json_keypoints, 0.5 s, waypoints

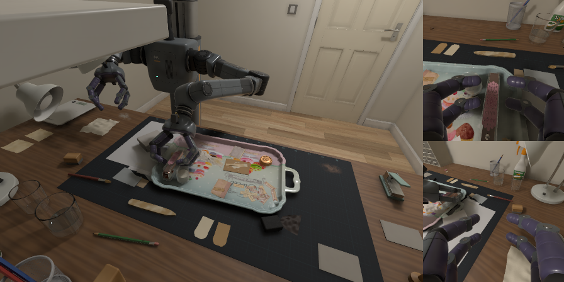R 647 66 143, 71 41 -57, 50 -87 0, 53, tips 22 -36 176, 22 36 176, -22 36 176, -22 -36 176. L 773 402 37, 78 11 -62, 14 -99 0, 44, tips 22 32 158, 22 -31 156, -22 -32 156, -22 32 156. Camera 1192 692 506, -76 -27 -59, -35 94 3
{"right": {"points": [562.3, 16.5, 211.8, 629.3, 97.1, 143.1, 665.6, 34.4, 143.1], "thumb": [22.1, -35.9, 175.8], "index": [22.1, 35.8, 175.8], "middle": [-22.1, 35.7, 175.9], "ring": [-22.1, -35.9, 175.7]}, "left": {"points": [679.3, 389.4, 111.6, 777.1, 370.5, 37.4, 768.3, 433.6, 37.1], "thumb": [22.2, 32.0, 157.6], "index": [22.1, -30.9, 156.2], "middle": [-22.1, -32.0, 155.9], "ring": [-22.1, 31.5, 155.9]}}

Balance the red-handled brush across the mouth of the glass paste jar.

{"right": {"points": [562.2, 16.7, 212.1, 629.1, 97.3, 143.4, 665.5, 34.6, 143.4], "thumb": [22.1, -35.9, 175.5], "index": [22.1, 35.5, 175.7], "middle": [-22.1, 36.0, 175.9], "ring": [-22.1, -35.8, 175.8]}, "left": {"points": [676.1, 389.6, 153.9, 773.9, 371.5, 79.5, 763.9, 434.7, 78.5], "thumb": [22.2, 31.8, 155.7], "index": [22.1, -31.3, 156.3], "middle": [-22.1, -32.3, 155.8], "ring": [-22.1, 32.3, 155.8]}}
